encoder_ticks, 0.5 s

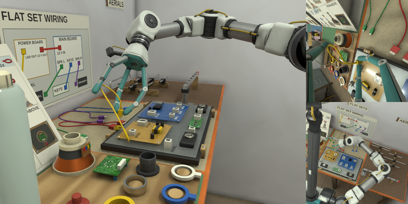R joints 123 36 -104 97 -53 48 -28, 616 106 835, 1 67 -74, -28 -71 -65, 69, tips 0 -96 198, 7 4 202, -12 14 202. Torso joints 116. Base. Camera 321 669 1042, 32 -90 -29, -94 -33 1
3451,2462,859,3148,1448,2592,1731,69,0,-96,198,7,4,202,-12,14,202,116,0,0,2048

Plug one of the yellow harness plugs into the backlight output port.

3578,2305,745,2991,1457,2728,2007,54,0,-96,198,0,5,200,-3,11,200,115,0,0,2048
